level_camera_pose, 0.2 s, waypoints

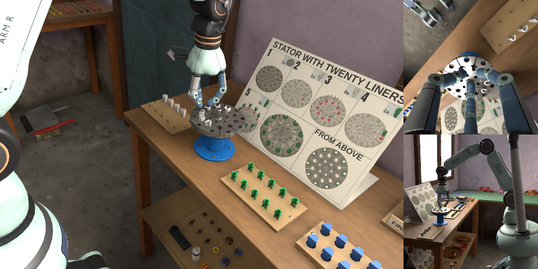R 34 413 701, 1 100 0, 57 -1 82, 21, tips 0 -17 146, 18 10 148, -15 9 146. Base. Camera 568, 4 60 80, 100 -7 0
R508603425501600500557499582021t500500500i500500500m500500500 B500500500

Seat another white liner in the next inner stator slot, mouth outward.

R499608450501600500572499569020i497499499
